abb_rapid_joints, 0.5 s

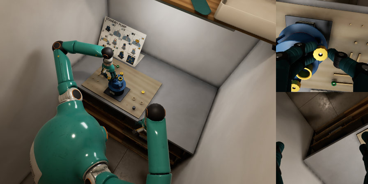R joints -6 140 76 104 -39 104 154, 325 -180 358, 0 0 -100, 0 100 0, 126, tips 0 -75 146, 12 74 147, -12 74 147. L joints 67 111 -24 124 -64 94 167, 363 356 182, 0 0 -100, -56 83 0, 16, tips 0 17 145, 12 -16 146, -12 -17 146. Torso joints 401. Base. Camera 72 -377 1145, 36 45 -82, 87 -49 11
T_ROB_R: MoveAbsJ [-5.5,140.2,76.5,104.1,-38.8,103.7,154.1], vmax, fine, tool0;
T_ROB_R: g_MoveTo 126.1;
T_ROB_R: Set_thumb [0.0,-74.9,145.6];
T_ROB_R: Set_index [11.5,73.6,146.7];
T_ROB_R: Set_middle [-11.5,73.6,146.7];
T_ROB_L: MoveAbsJ [66.7,110.8,-23.6,124.4,-64.4,93.9,166.9], vmax, fine, tool0;
T_ROB_L: g_MoveTo 16.2;
T_ROB_L: Set_thumb [0.0,16.8,145.0];
T_ROB_L: Set_index [11.5,-15.9,146.1];
T_ROB_L: Set_middle [-11.5,-17.1,146.1];
Set_torso [401.0];
Set_base [0.0,0.0,0.0];

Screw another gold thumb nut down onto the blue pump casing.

T_ROB_L: MoveAbsJ [66.0,109.5,-22.1,123.5,-64.9,95.3,110.6], vmax, fine, tool0;
T_ROB_L: g_MoveTo 1.2;
T_ROB_L: Set_thumb [0.0,6.3,141.5];
T_ROB_L: Set_index [11.5,-8.3,144.0];
T_ROB_L: Set_middle [-11.5,-9.9,143.6];
